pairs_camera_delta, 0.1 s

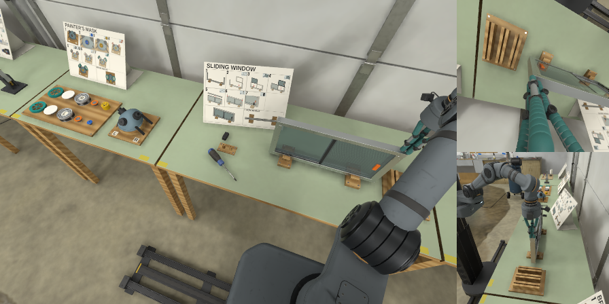R 630 -11 777, 1 57 82, -72 57 -39, 7. Base. Camera 880, 0 -57 -82

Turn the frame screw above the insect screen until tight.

position x=+0 y=+0 z=+0 rotation rx=+0.5 ry=+16.3 rz=+23.4 grip=-7 | base forward=+0 left=+0 turn_left=+0.0
